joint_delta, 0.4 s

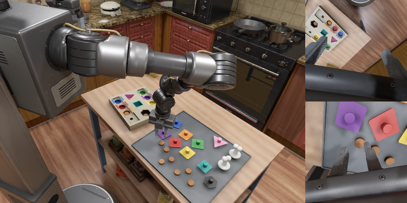R joints 74 65 -122 121 -50 -29 -45, 302 -406 69, 0 0 -100, 5 -100 0, 32. L joints 136 5 -92 125 -61 37 -141, 314 15 490, 0 0 -100, 0 100 0, 110. Torso joints 913. Base. Camera -353 -615 832, 72 28 -64, 38 -92 2

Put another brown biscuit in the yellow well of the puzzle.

R483514495491526495419500 L501500501500500500501500 B500500500
